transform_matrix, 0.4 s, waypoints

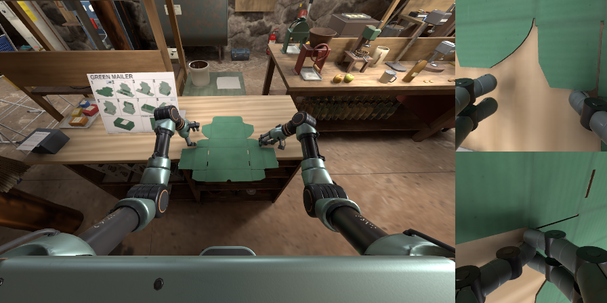R 634 -180 877, 20 55 -81, -13 84 53, 0, tips 0 -5 144, 12 2 146, -12 2 146. L 668 174 893, 37 -26 -89, -92 1 -38, 63, tips 0 43 145, 12 -38 147, -12 -38 147. Base. Head 0 53. Camera 116 1 1485, 61 0 -80, 0 -100 0
right matrix: -0.971 -0.125 0.203 0.634 0.007 0.836 0.549 -0.180 -0.238 0.534 -0.811 0.877; gripper: 0.000; thumb: 0.000 -0.005 0.144; index: 0.012 0.002 0.146; middle: -0.012 0.002 0.146
left matrix: -0.107 -0.925 0.366 0.668 -0.966 0.009 -0.260 0.174 0.237 -0.381 -0.894 0.893; gripper: 0.063; thumb: 0.000 0.043 0.145; index: 0.012 -0.038 0.147; middle: -0.012 -0.038 0.147
base: 0.000 0.000 0.000
head: 0.000 0.926

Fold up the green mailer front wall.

right matrix: -0.975 -0.119 0.189 0.637 0.003 0.839 0.544 -0.180 -0.223 0.531 -0.818 0.869; thumb: 0.000 -0.002 0.143; index: 0.012 -0.002 0.145; middle: -0.012 -0.002 0.145
left matrix: -0.103 -0.929 0.356 0.671 -0.965 0.007 -0.261 0.172 0.240 -0.371 -0.897 0.883; gripper: 0.072; thumb: 0.000 0.051 0.146
base: 0.003 0.000 0.001
